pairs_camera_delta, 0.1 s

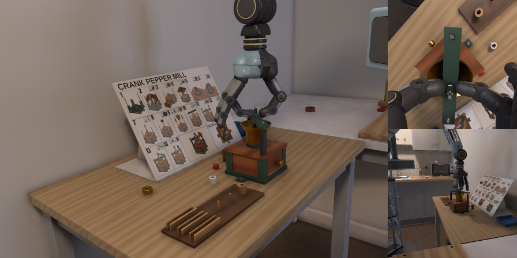R 163 -34 913, 4 96 26, -100 6 -5, 16, tips 0 -24 159, 30 94 177, 0 15 161, -30 96 176. Base. Camera 1212, -6 -96 -28

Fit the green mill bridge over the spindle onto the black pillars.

position x=+0 y=+5 z=+2 grip=-14 thumb thumb_x=+0 thumb_y=+17 thumb_z=-10 index index_x=+0 index_y=+1 index_z=+0 middle middle_x=+0 middle_y=-25 middle_z=-16 ring ring_x=+0 ring_y=+0 ring_z=+0 | base forward=+0 left=+0 turn_left=+0.0
